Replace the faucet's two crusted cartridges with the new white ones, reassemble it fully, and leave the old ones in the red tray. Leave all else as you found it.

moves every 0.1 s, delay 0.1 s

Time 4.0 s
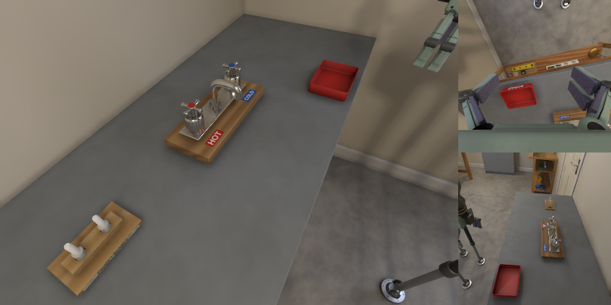C550 R608570374500600500432500427120e692530350

hold
B501502501
B504508504
B508517508
B512526511
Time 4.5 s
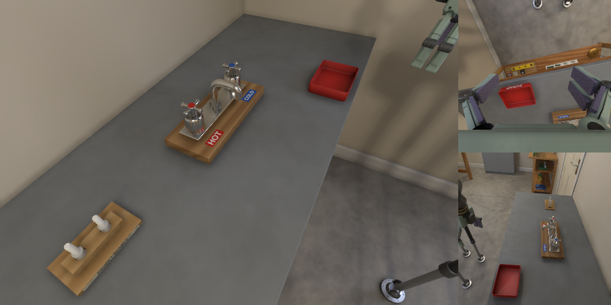C550 R603570372499600500433500426120e688530349

B515532514
B517536516
B518539517
B518540517
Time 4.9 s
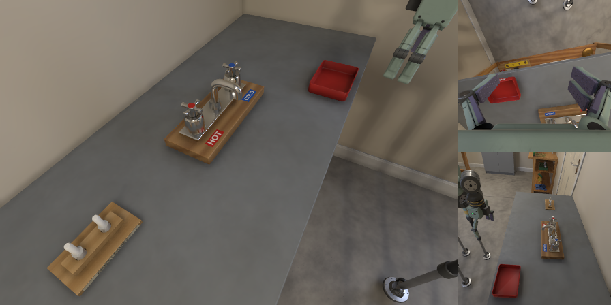C550 R583570362500600500436500423120e669530344

B517538517
B516534516
B513527512
B510520509
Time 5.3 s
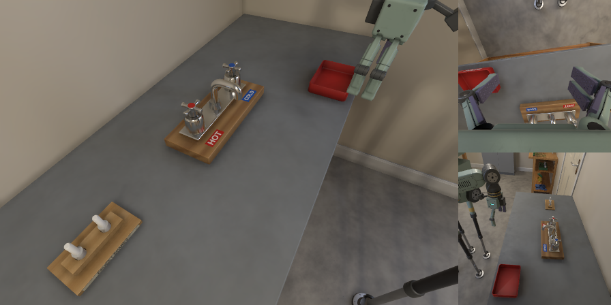C550 R564570352500600500440500420120e651530337

B506512506
hold
hold
R492499510500511500460 B500500500
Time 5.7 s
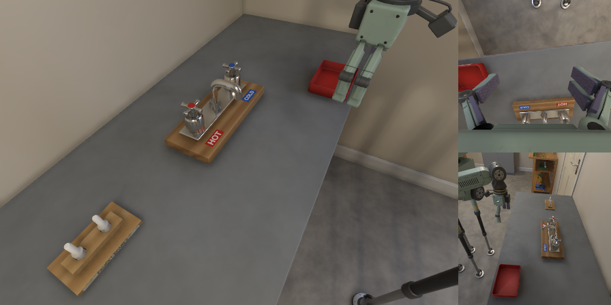C550 R560570350500600500441500419120e647530336

R482499519500523500460e482492512
R471499529500532500460e472496522
R466499536500535500460e465503529
R464499539501536500460e461500527
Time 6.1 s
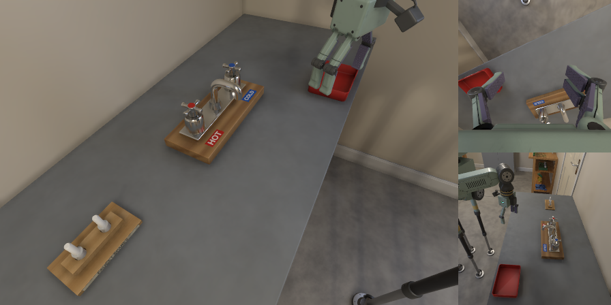C550 R549570361500600500413500450097e635528344

R463499539501536500460e461503525
R463499539501537501468e460499521
R463500539501536501500
R462499540501537500500
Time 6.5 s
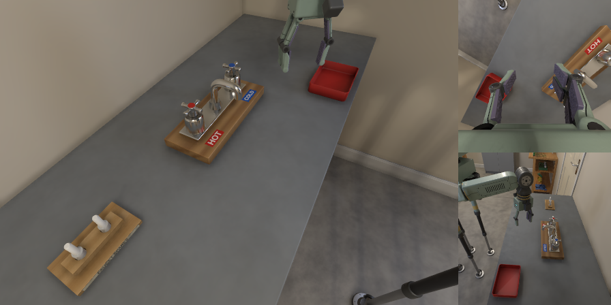C550 R534570377500600499400500501060e618527353

R463499539501536500500
R462499540502537501500
R463500539502536501500
R463500539501536501500
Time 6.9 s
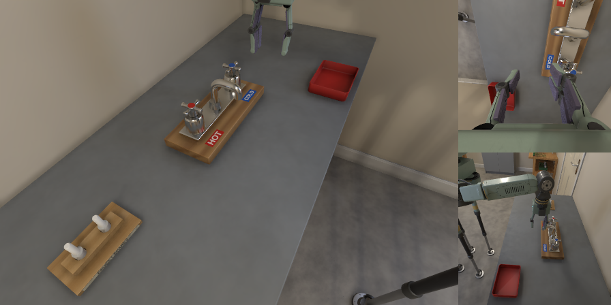C550 R518569393500600500414501551056e598525357

R463501539501536501500
R465502537501535500500
R468503534501534500500
R475504526502530501500
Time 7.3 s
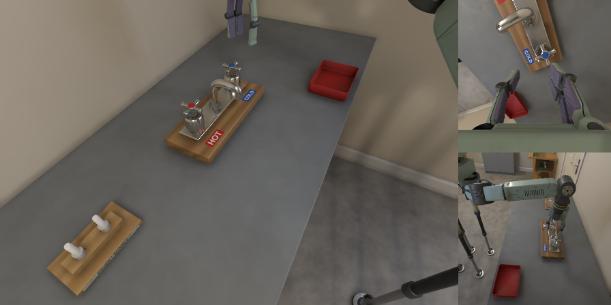C550 R504570408501600499450501587056e575528358

R482505519502526501500
R491504510501515500500
hold
hold
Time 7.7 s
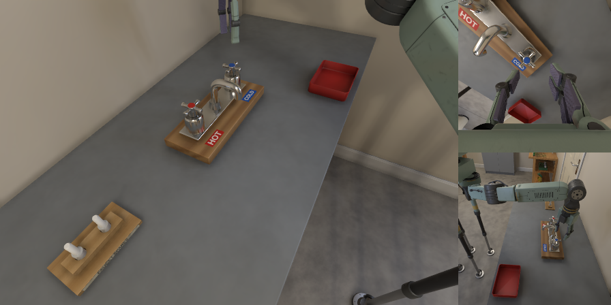C550 R499572413501600500473501596056e566530357

hold
R499509495501499501500
R498520490
R498528489500499500500
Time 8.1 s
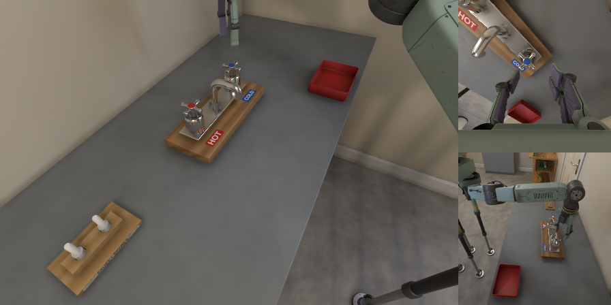C550 R499576411500600501472499596056e570531358

R498530491
R499527495500499500500
R500520499
R501517500
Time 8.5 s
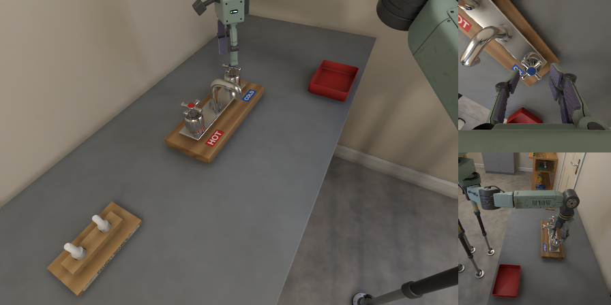C550 R498586409500600501471499596056e574534360

R500517500
R500513500
R500507500
hold
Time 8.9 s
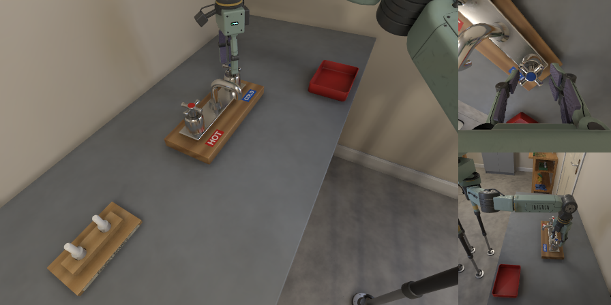C550 R498592409500600501471499596056e575537361

hold
hold
R500493500
R500486500
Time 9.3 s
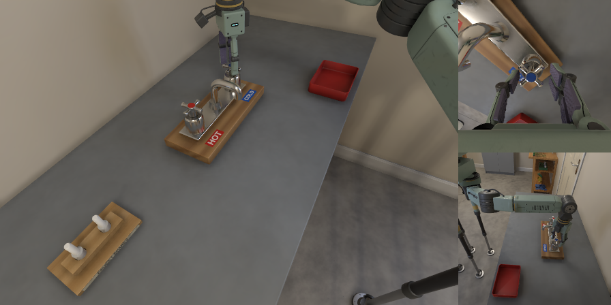C550 R498591409500600501471499596056e575536361

R500477500
R500471500
R500467499
R500468499
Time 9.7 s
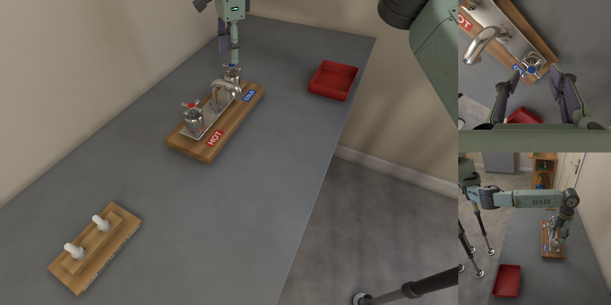C550 R498579409500600501471499596056e573532359

R500475500
R499482500
R500491500
R500497500
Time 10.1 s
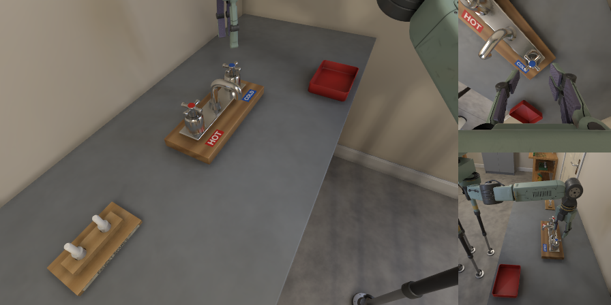C550 R498571409500600501471499596056e570529357

hold
hold
R500511500
R500521500
R500529500
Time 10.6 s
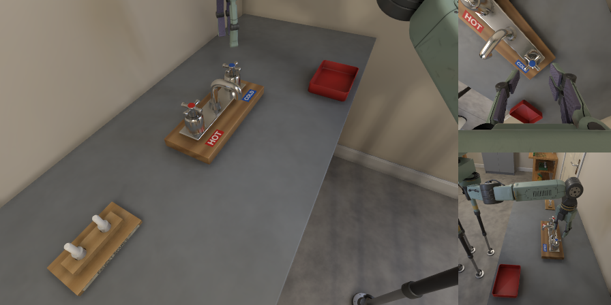C550 R498574409500600501471499596056e571530358

R500530500
R500526500
R500521500
R500517500
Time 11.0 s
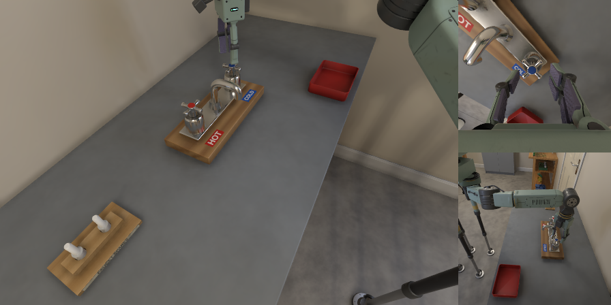C550 R498585409500600501471499596056e574535360

R500517500
R500512500
R500507500
hold
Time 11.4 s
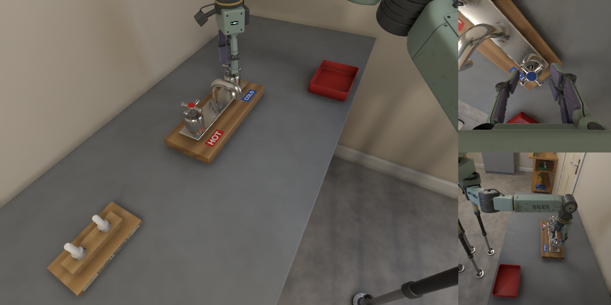C550 R498591409500600501471499596056e575537361

hold
hold
R500500500500500500470
hold
hold
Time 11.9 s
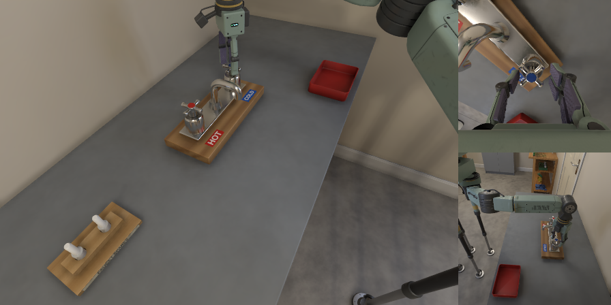C550 R498592409500600501471499596055e575537361

hold
hold
R499500501
hold
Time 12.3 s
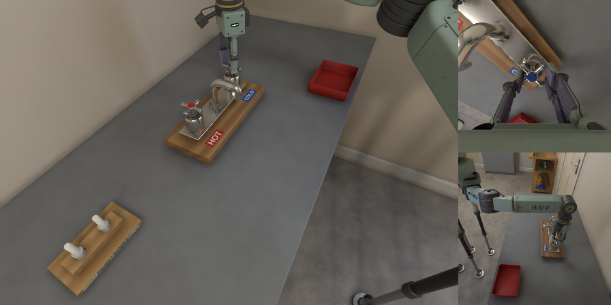C550 R498592409500600501471499596038e575537361

hold
hold
hold
R499493501
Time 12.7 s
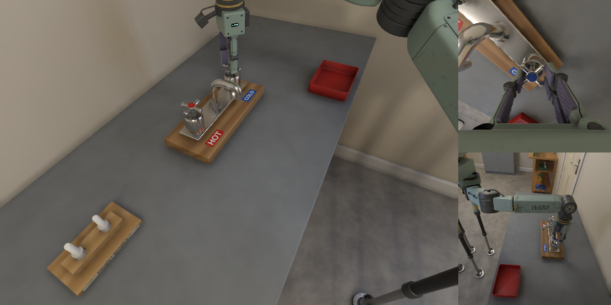C550 R498592409500600501471499596037e575537361

R499480500
R499474500
R499484500
hold
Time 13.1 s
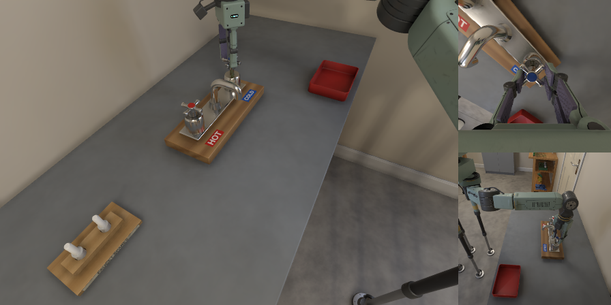C550 R498585409500600501471499596037e574534360

hold
hold
R508497491
R516496482e527488499
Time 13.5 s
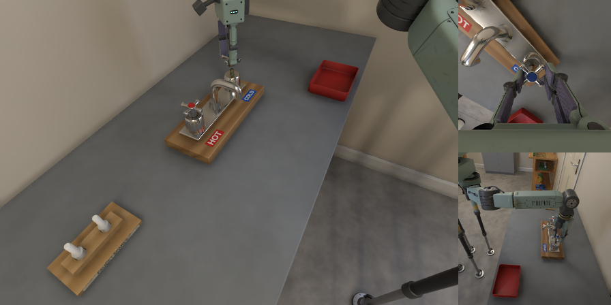C550 R498585409500600501471499596037e575534360

R525501472e541488499
R531508464499500500500e549500501
R533514461e550507501
R533517463e545504497
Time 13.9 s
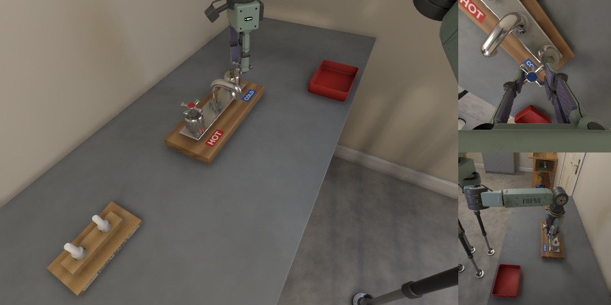C550 R509586396499600502471498596037e595532360

R532520463
R531523464e539511496
R530528465e537521498
R527531468e532523498
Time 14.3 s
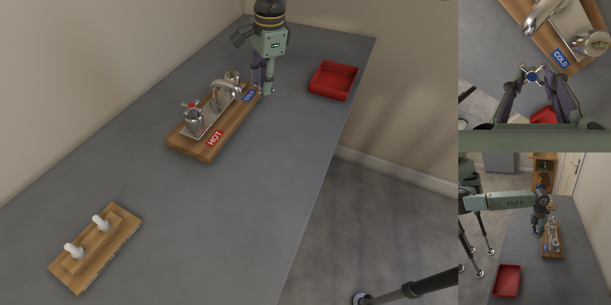C550 R523595381499600501471498596037e612536358

R520532477
R513533485
R506529493
R502523497
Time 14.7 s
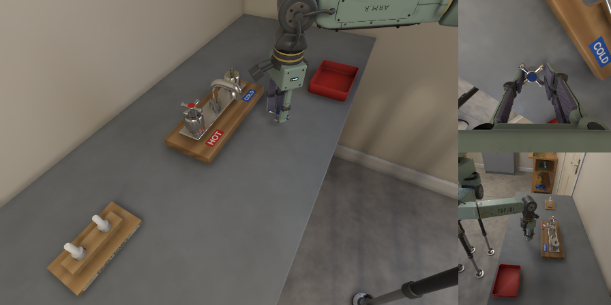C550 R530609372500600501471499596037e619543358

R500513500
R500507500
R500503500
hold
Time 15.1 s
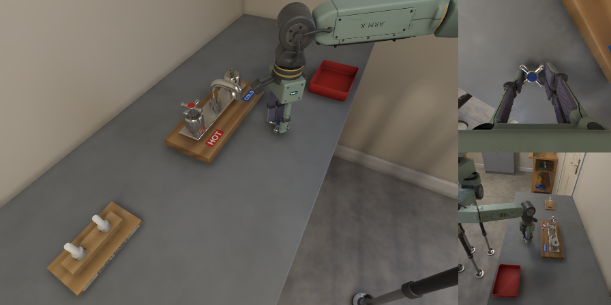C550 R530614372500600501471499596037e619544358

hold
R500503500500500500530
hold
hold
hold
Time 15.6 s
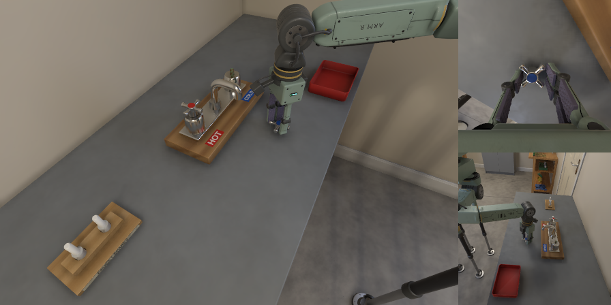C550 R530615372500600500471499596050e619545358

hold
hold
hold
hold
R500497500
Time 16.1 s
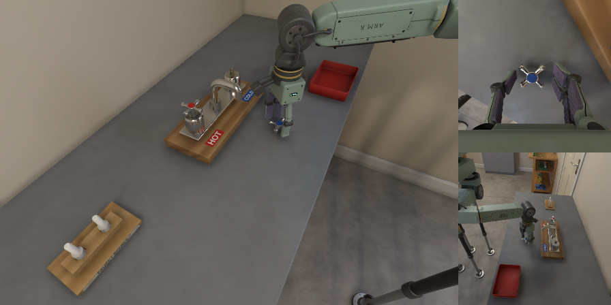C550 R530614372500600501471499596067e619545358

R500494500
R500489500
R500483500
R500476501500506500500
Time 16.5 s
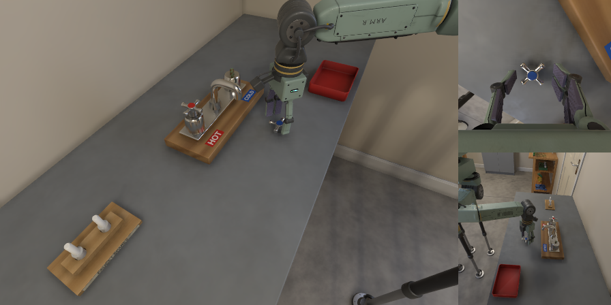C550 R530610371499600501471499596067e620542358

R498467502500517500500
R494462506500525500500
R489457511500529500500
R483458519500531500500e478489504
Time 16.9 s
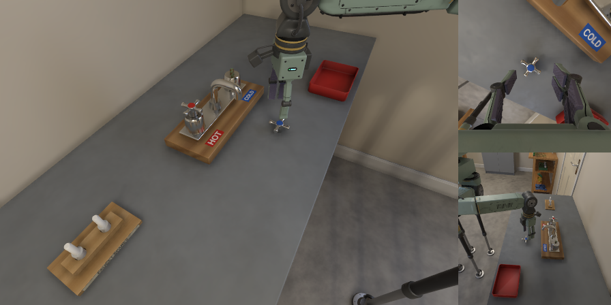C550 R528594374499600501502499600067e617533356

R477465526500531500500e471496508
R472475532499531500500
R469483535500531500500
R467491536501531500500
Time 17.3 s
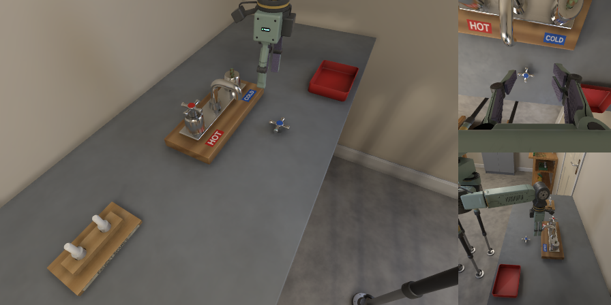C550 R517582386500600500546500589067e602531359

R466498538501532500500
R467504537501531500500
R469508535501529500500
R475511529501527500500
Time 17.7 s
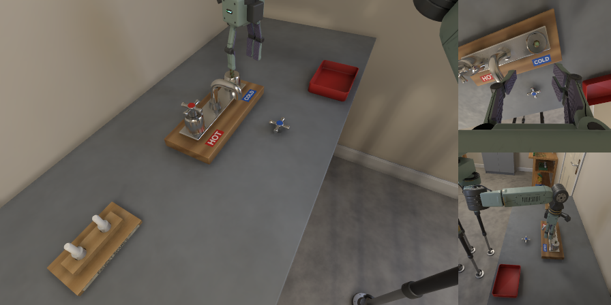C550 R503582402500600500580500559067e582532360

R483512521501524501500
R490510513501517501500
R496505506501508500500
R499502501
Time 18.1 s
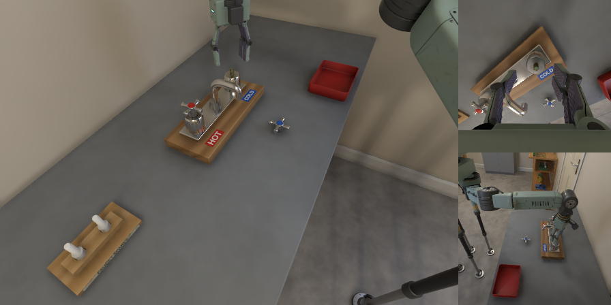C550 R498586408500600500593500537067e574535360

hold
hold
R501507502
R502515503
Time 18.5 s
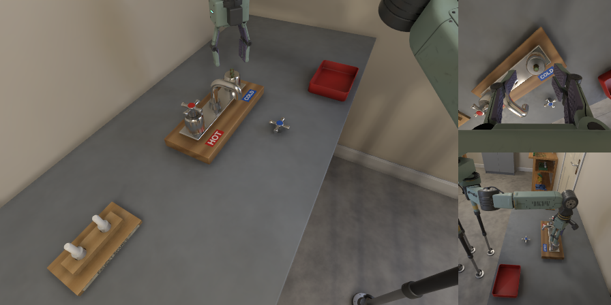C550 R498587408500600500593500537067e575535360

R501522502
R500525501
R500526500
R501524500
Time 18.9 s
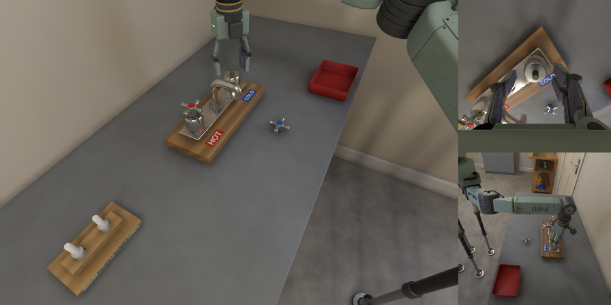C550 R498597408500600500593500537067e576539362

R500517500
R500510500
R500504500
hold
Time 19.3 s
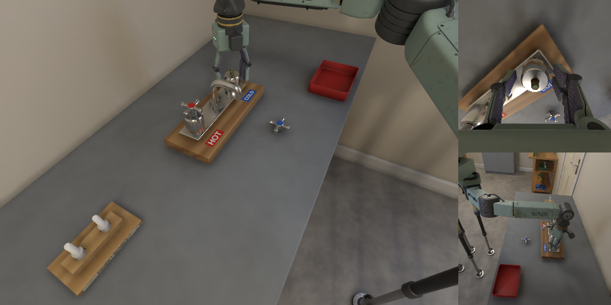C550 R498602408500600500593500537067e576541363

hold
R500500500500500500478
hold
hold
hold
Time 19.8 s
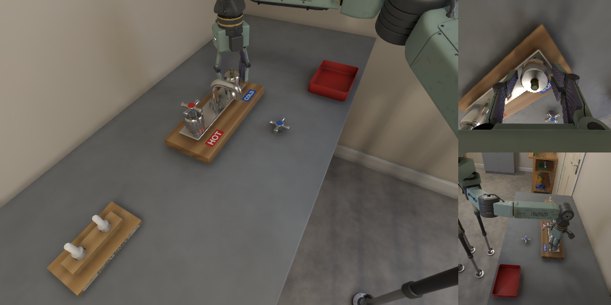C550 R499602408500600500593500537054e577541363

hold
hold
hold
R500500500500500500492
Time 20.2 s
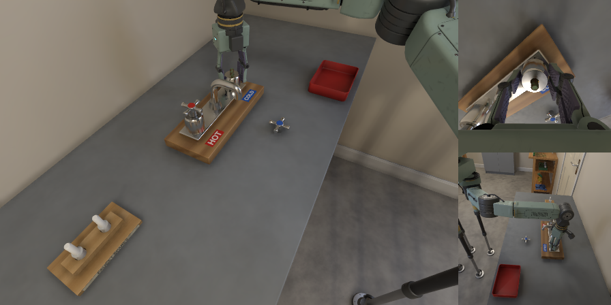C550 R499602408500600500593500537050e577541363

R500499500
R500493500
R500485500
R500475500
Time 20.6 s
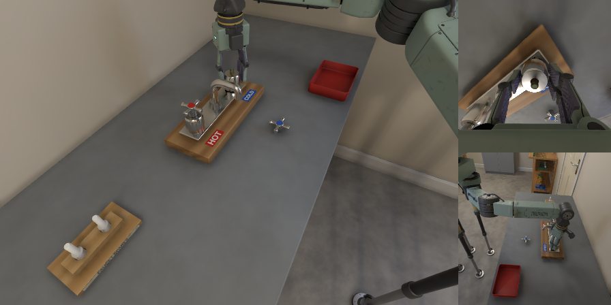C550 R498599408500600500593500537050e576540362

R500469500
R500466499
R502467500
R515477503
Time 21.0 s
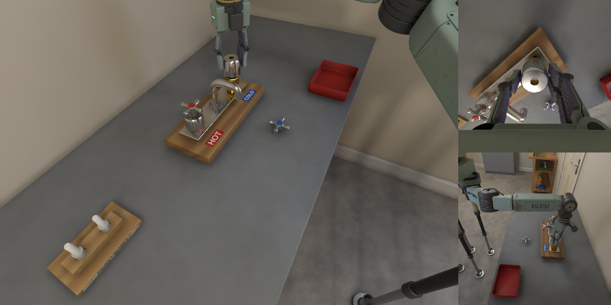C550 R499586408500600500593500537050e575534360

R530490507
R545503511500500500500
R549512512
R550520512
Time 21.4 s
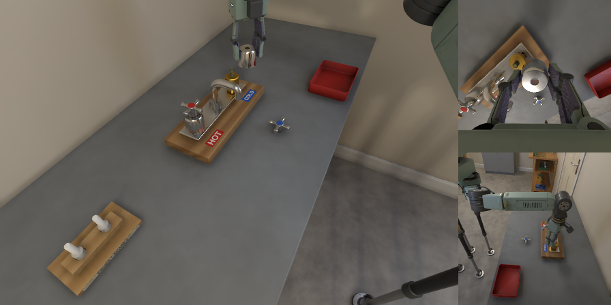C550 R515585412500600501593500538050e589533361

R547525511
R543530511
R539535509
R527537507
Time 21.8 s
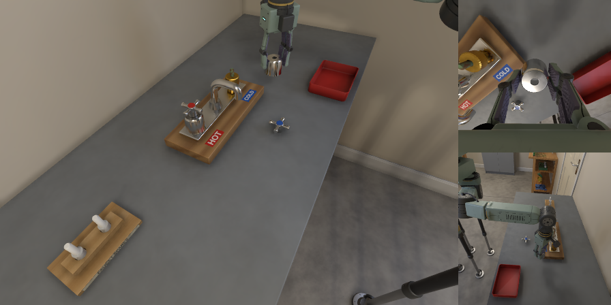C550 R533598417500600501593500538050e604538361

R517537504
R507530502
R502522501
R500513500
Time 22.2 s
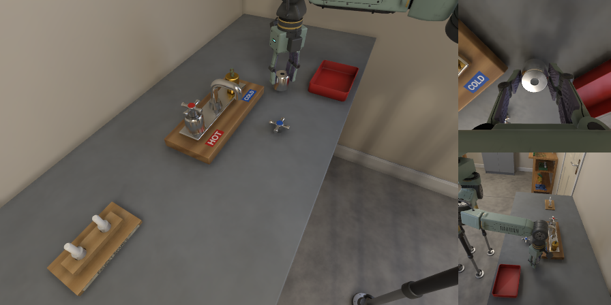C550 R538611418500600500593500538050e608544361

R500508500
hold
hold
R500501500500500500516
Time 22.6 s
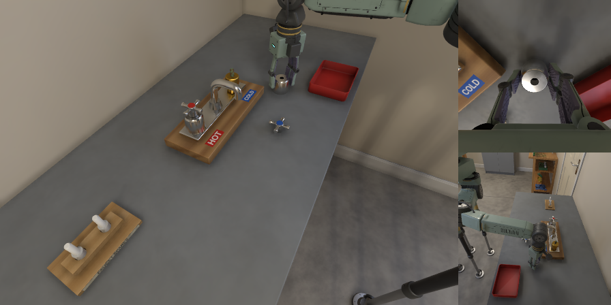C550 R538612418500600501593500538050e608544362

hold
hold
hold
hold
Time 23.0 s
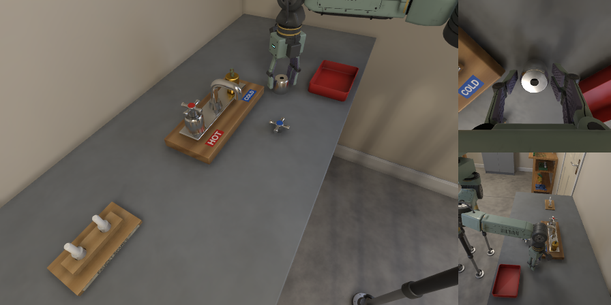C550 R538613418500600501593500538066e608545362

hold
R500499500
R500494500
R500488500
R500480500
